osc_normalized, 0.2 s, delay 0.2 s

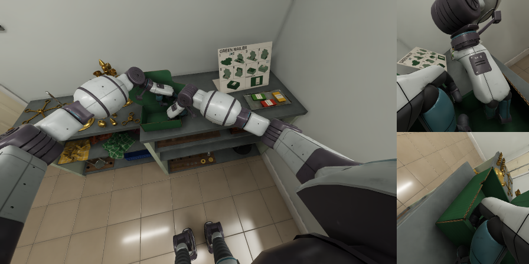R 729 -35 25, 38 -23 -89, 8 97 -22, 13, tips 24 34 134, 26 81 135, 8 54 93. L 778 3 103, 10 -12 -99, -1 99 -12, 16, tips 24 -33 133, 25 -84 135, 9 -55 93. Base. Camera 147 -19 693, 54 -13 -83, -24 -97 0

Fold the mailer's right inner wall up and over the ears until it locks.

[-0.009, -0.002, 0.167, 0.140, 0.079, -0.034, 0.80, 0.000, 0.000, 0.000, 0.000, 0.000, 0.000, 0.000, 0.000, 0.000, -0.028, 0.259, 0.075, -0.005, 0.021, 0.220, 0.72, 0.000, 0.000, 0.000, 0.000, 0.000, 0.000, 0.000, 0.000, 0.000, 0.000, 0.000, 0.000]
